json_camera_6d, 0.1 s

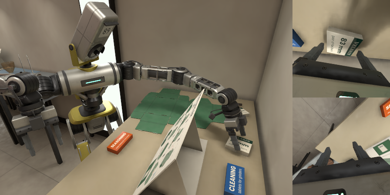R -323 158 546, 15 94 30, 82 -29 50, 70. L 416 188 744, 36 92 17, 61 -37 70, 105. Base. Camera 548, -4 -90 -43
{"right": {"position": [-0.323, 0.158, 0.546], "rotation": [-0.557, -0.169, 0.813, 0.817, -0.286, 0.501], "gripper": 0.070}, "left": {"position": [0.416, 0.188, 0.744], "rotation": [-0.704, 0.151, 0.694, 0.611, -0.368, 0.701], "gripper": 0.105}, "base": [0.000, 0.000, 0.000]}

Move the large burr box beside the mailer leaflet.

{"right": {"position": [-0.323, 0.158, 0.546], "rotation": [-0.557, -0.169, 0.813, 0.817, -0.286, 0.501], "gripper": 0.070}, "left": {"position": [0.416, 0.205, 0.752], "rotation": [-0.704, 0.152, 0.694, 0.611, -0.368, 0.701], "gripper": 0.105}, "base": [0.000, 0.000, 0.000]}
